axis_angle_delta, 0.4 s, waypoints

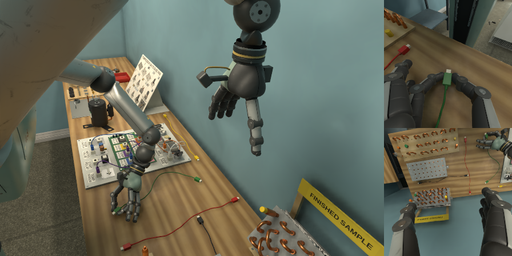R 540 -147 522, 0 0 -100, 0 100 0, 126, tips 0 -75 145, 23 74 147, 0 74 147, -23 74 147. L 284 162 25, -61 -48 -63, -58 81 -7, 9, tips 0 14 144, 23 -77 145, 0 -13 147, -23 -77 145. Base. Camera 262 -539 807, 34 78 -53, 92 -38 5

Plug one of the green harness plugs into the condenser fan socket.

right position: -0.1 0.0 0.1
left position: 0.0 0.1 -0.7; rotation: 0.25 -0.96 0.09 0.1; gripper: 0.0; thumb: 0.0 -2.8 -1.6; index: 0.0 -0.1 0.0; middle: 0.0 4.3 -3.0; ring: 0.0 -0.1 0.0
base: 0.0 0.0 0.0
